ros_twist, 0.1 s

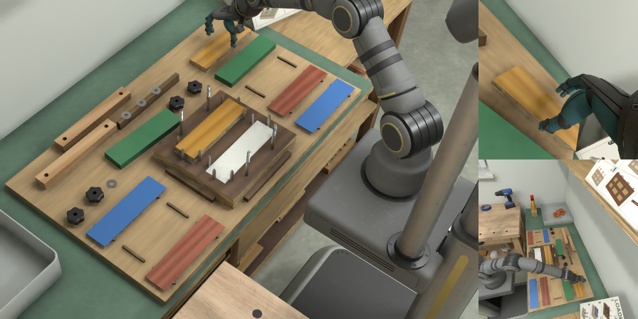R 648 -133 60, 0 0 -100, 100 -1 0, 64, tips 13 1 104, 18 77 105, 3 77 106. Base. Camera -186 1043 1326, 34 -53 -78, -80 -59 6

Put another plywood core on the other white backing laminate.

twist: {linear: {x: 0.002, y: 0.001, z: -0.066}, angular: {x: 0.00, y: 0.00, z: 0.00}}
gripper: {position: 0.063}
thumb: {thumb_x: 0.000, thumb_y: 0.000, thumb_z: 0.000}
index: {index_x: 0.000, index_y: 0.000, index_z: 0.000}
middle: {middle_x: 0.000, middle_y: 0.000, middle_z: 0.000}
cmd_vel: {linear: {x: 0.000, y: 0.000}, angular: {z: 0.00}}
